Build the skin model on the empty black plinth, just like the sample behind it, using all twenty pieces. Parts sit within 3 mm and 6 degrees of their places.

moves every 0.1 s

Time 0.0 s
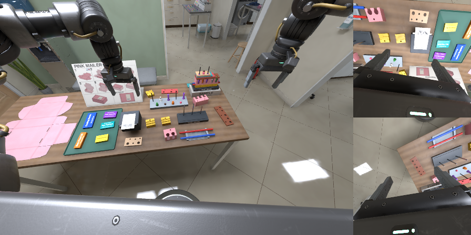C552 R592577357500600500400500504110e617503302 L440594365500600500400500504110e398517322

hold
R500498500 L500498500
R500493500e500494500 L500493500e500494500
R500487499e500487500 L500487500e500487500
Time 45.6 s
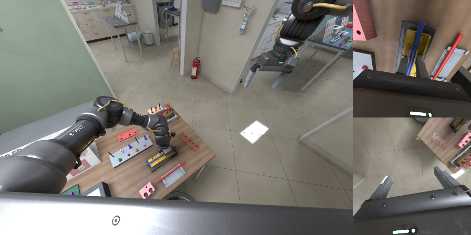C552 R592577357500600500400500504110e617503302 L483690329500600500557500418020e434585329

L500497500
L500493499
L503488496
L506486490500500500503
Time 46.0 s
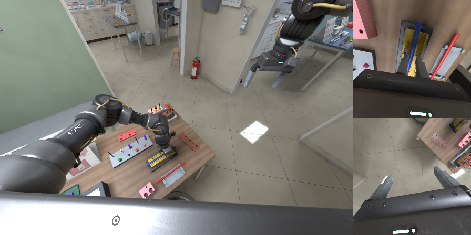C552 R592577357500600500400500504110e617503302 L484687328500600500558500418020e433583329

L513488480
L518493471500500500504e517501500
L523500464
L525506462
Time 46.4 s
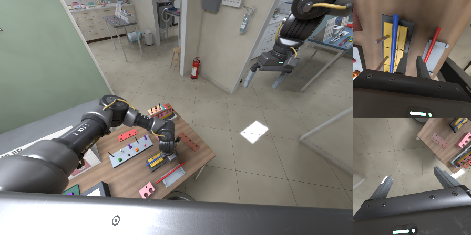C552 R592577357500600500400500504110e617503302 L492685315500600500557500418024e439584329

L522511465
L518512472
L511511482
L505508490
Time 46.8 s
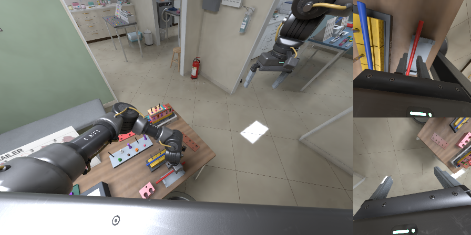C552 R592577357500600500400500504110e617503302 L498690305500600500557500418024e448591326

L502505497
L500503499
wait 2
L500500500
hold
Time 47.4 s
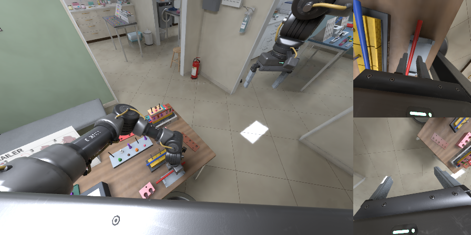C552 R592577357500600500400500504110e617503302 L499691305500600500558500418024e449592325

hold
L500505500
L500511499
L500517499
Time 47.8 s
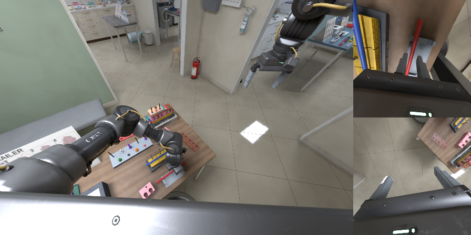C552 R592577357500600500400500504110e617503302 L499694304500600500557500418024e449593324

L501519500
L500516500
L500509500
L500504500
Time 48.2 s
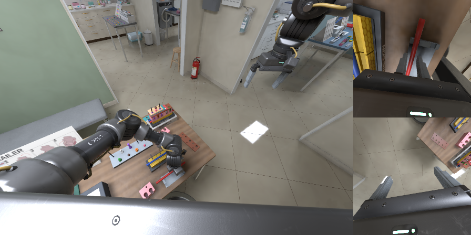C552 R592577357500600500400500504110e617503302 L499700304500600500557500418024e450597322

hold
hold
L500500500500500500476
hold
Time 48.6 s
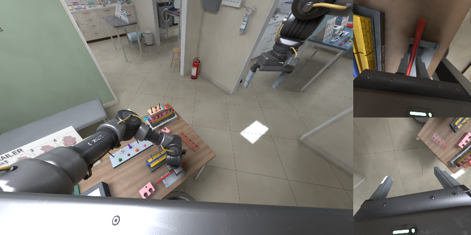C552 R592577357500600500400500504110e617503302 L499700305500600500558500418013e450597322

hold
hold
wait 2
L500496500
L499491501501500500500
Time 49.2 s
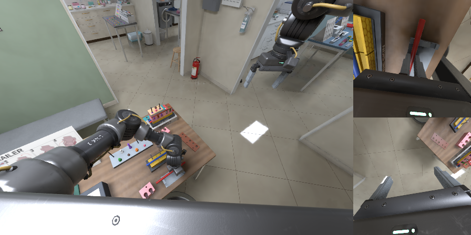C552 R592577357500600500400500504110e617503302 L499699305500600500557500418011e450597322

L495483507502500501500
L489478514503500503500
L482474525506500505500
L477474533508500506500
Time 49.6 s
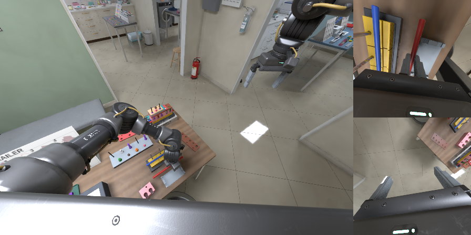C552 R592577357500600500400500504110e617503302 L493689312496600507557508418011e448591326

L475480535508500506500
L477488532507500505500
L483496523505500504500
L490501515504500503500
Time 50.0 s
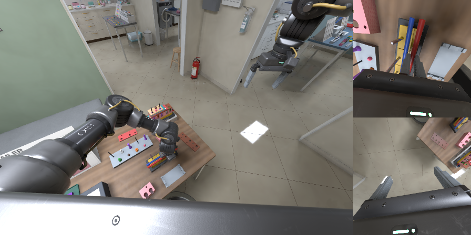C552 R592577357500600500400500504110e617503302 L485685324489598515556519420011e444584329

L496504506
L499503502
hold
hold
hold
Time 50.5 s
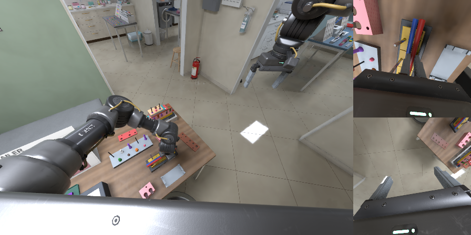C552 R592577357500600500400500504110e617503302 L485686325488598517556520420011e445584329

L500502499
L500504499
L500506500
L500507500
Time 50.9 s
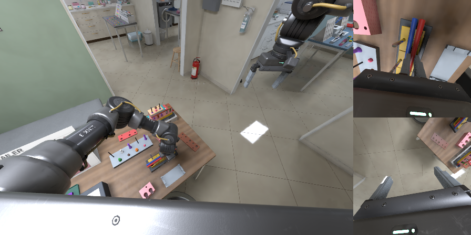C552 R592577357500600500400500504110e617503302 L485688325488598517556520420011e445585329

L500506500
L500504500
hold
L500501499
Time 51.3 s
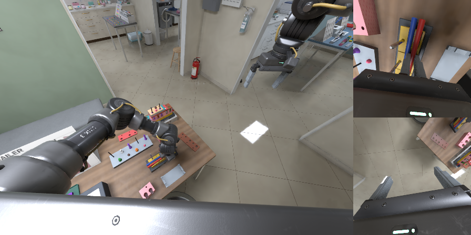C552 R592577357500600500400500504110e617503302 L485690325488598517556520420011e445587328

hold
hold
hold
hold
L500500500500500500514
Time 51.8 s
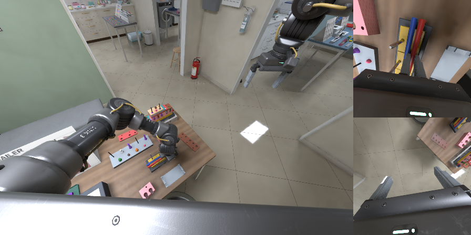C552 R592577357500600500400500504110e617503302 L485690325488598517556521420011e445587328

L500500500500500500509
hold
hold
hold
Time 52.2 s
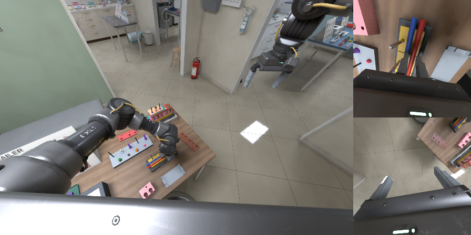C552 R592577357500600500400500504110e617503302 L485690325488598517556521420020e445587328

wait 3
L500496500e501495502
L500491500e501491504
L500483500
L499476502500500500507
